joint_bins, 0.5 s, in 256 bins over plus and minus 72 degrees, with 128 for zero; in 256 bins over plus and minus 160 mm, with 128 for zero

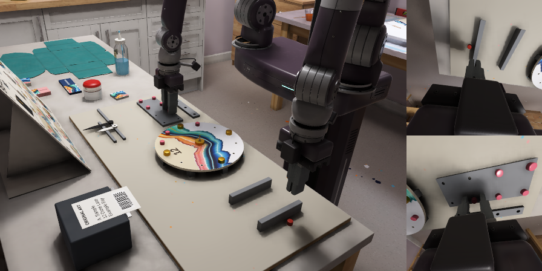R joints 9 16 45 107 1 11 -9, 350 -231 35, 1 0 -100, -1 -100 0, 27. L joints 23 18 29 110 0 23 -23, 365 317 94, 1 0 -100, 0 -100 0, 3. Torso joints 715. Base. Camera 862 685 562, -50 -70 -51, -83 56 3

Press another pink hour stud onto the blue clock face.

128 126 127 129 127 130 129 20 128 128 128 128 128 128 128 17 128 128 128 128
